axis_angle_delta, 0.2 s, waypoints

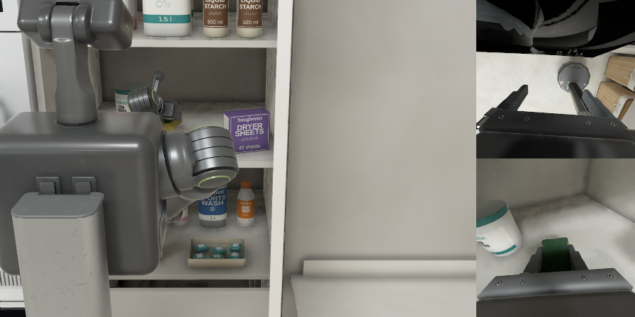R 721 -91 1300, 86 -23 -45, -26 -97 0, 47. L 310 321 1309, 0 0 -100, 0 -100 0, 110. Camera -954 -269 1788, 94 -2 -35, -1 -100 1

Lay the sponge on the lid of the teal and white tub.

right position: -0.8 -2.5 -1.6; rotation: -0.05 -0.30 0.95 4.7; gripper: 4.6
left position: 0.0 0.0 0.0; rotation: 0.66 -0.74 0.06 0.1
